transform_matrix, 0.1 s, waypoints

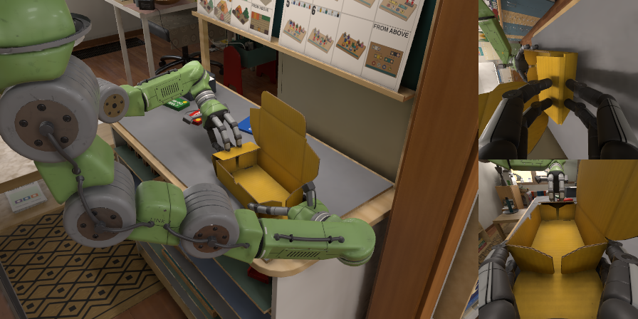R 534 -135 43, 9 96 -27, 100 -9 0, 126, tips 18 -77 145, 18 74 146, -18 74 146, -18 -78 144. L 553 99 74, -7 -84 -54, 5 54 -84, 20, tips 18 18 146, 18 -17 147, -18 -17 146, -18 18 146. Base. Camera -8 -737 718, 48 68 -56, 81 -59 -2
right matrix: 0.025 0.996 0.089 0.534 0.273 -0.093 0.957 -0.135 0.962 0.001 -0.274 0.043; gripper: 0.126; thumb: 0.018 -0.077 0.145; index: 0.018 0.074 0.146; middle: -0.018 0.074 0.146; ring: -0.018 -0.078 0.144
left matrix: -0.996 0.055 -0.074 0.553 0.092 0.537 -0.839 0.099 -0.006 -0.842 -0.540 0.074; gripper: 0.020; thumb: 0.018 0.018 0.146; index: 0.018 -0.017 0.147; middle: -0.018 -0.017 0.146; ring: -0.018 0.018 0.146
base: 0.000 0.000 0.000

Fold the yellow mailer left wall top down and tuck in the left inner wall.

right matrix: 0.029 0.996 0.089 0.534 0.268 -0.093 0.959 -0.136 0.963 -0.004 -0.270 0.043; gripper: 0.121; thumb: 0.019 -0.075 0.145; index: 0.018 0.072 0.147; middle: -0.018 0.074 0.147
left matrix: -0.995 0.062 -0.081 0.552 0.101 0.566 -0.818 0.090 -0.005 -0.822 -0.569 0.075; gripper: 0.024; thumb: 0.019 0.019 0.147; index: 0.018 -0.021 0.147; middle: -0.018 -0.021 0.147; ring: -0.018 0.021 0.147
